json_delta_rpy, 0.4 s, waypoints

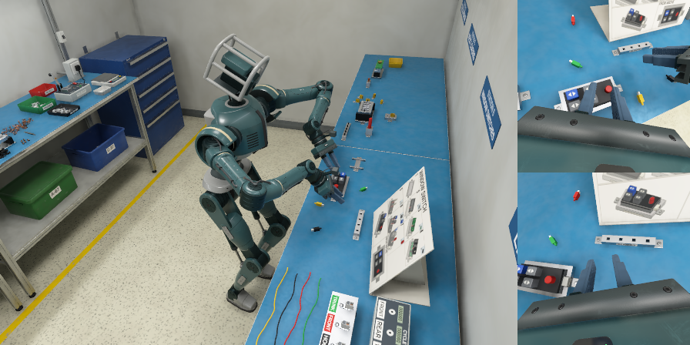R 522 -52 92, 62 29 -73, 42 -91 0, 31. L 444 106 121, 65 -28 -70, -39 -92 1, 27. Base. Camera 822 -1228 1101, -41 70 -59, 89 46 -6

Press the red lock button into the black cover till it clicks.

{"right": {"position": {"x": -0.1, "y": 0.1, "z": -0.2}}, "left": {"position": {"x": -21.1, "y": 32.4, "z": 25.0}, "rotation": {"roll": 0.0, "pitch": 0.1, "yaw": 0.0}}, "base": {"forward": 0.0, "left": -0.1, "turn_left": 0.0}}
